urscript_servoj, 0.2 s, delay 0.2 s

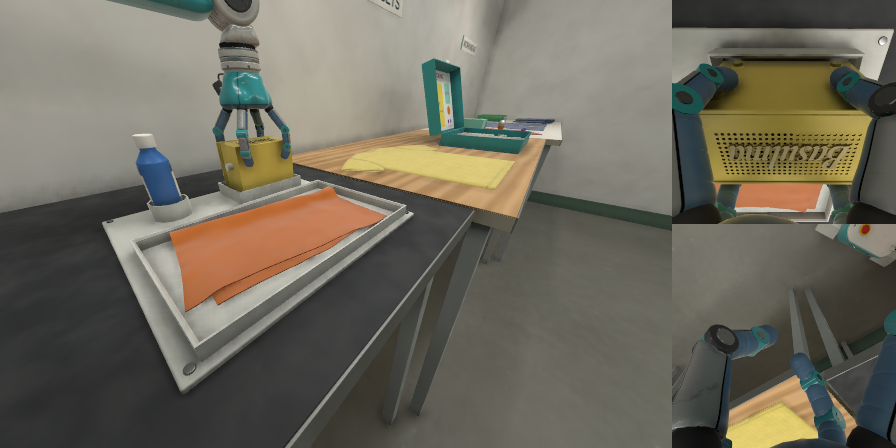R joints 92 87 -69 119 110 -93 -15, 391 -331 183, -1 0 -100, 37 93 0, 19, tips 0 -16 123, 96 0 109, 0 16 123, -95 0 110. L joints 89 53 -78 77 -83 86 58, 565 254 79, 0 -1 -100, 96 27 0, 89, tips 0 51 123, 51 0 123, 0 -51 123, -52 0 123. Torso joints 328. Base. Head 12 29. Camera 168 18 164, 86 18 -48, 20 -98 0
servoj([1.6070, 1.5247, -1.2045, 2.0728, 1.9144, -1.6305, -0.2668]) # right
rq_move(216) # right
set_thumb([0.000, -0.016, 0.123]) # right
set_index([0.096, 0.000, 0.109]) # right
set_middle([0.000, 0.016, 0.123]) # right
set_ring([-0.095, 0.000, 0.110]) # right
servoj([1.5543, 0.9219, -1.3595, 1.3454, -1.4546, 1.4986, 1.0092]) # left
rq_move(75) # left
set_thumb([0.000, 0.051, 0.123]) # left
set_index([0.051, 0.000, 0.123]) # left
set_middle([0.000, -0.051, 0.123]) # left
set_ring([-0.052, 0.000, 0.123]) # left
set_torso([0.328])
set_base([0.000, 0.000, 0.0000])
set_head([0.2016, 0.4983])

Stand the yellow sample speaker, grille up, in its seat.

rq_move(215) # right
set_middle([0.000, 0.017, 0.123]) # right
set_ring([-0.097, 0.000, 0.108]) # right
servoj([1.5387, 0.9153, -1.3646, 1.3446, -1.4657, 1.4810, 1.0105]) # left
rq_move(105) # left
set_thumb([0.000, 0.029, 0.121]) # left
set_index([0.009, -0.009, 0.112]) # left
set_middle([-0.002, -0.007, 0.110]) # left
set_ring([-0.008, -0.009, 0.111]) # left
set_base([0.000, 0.000, 0.0001])
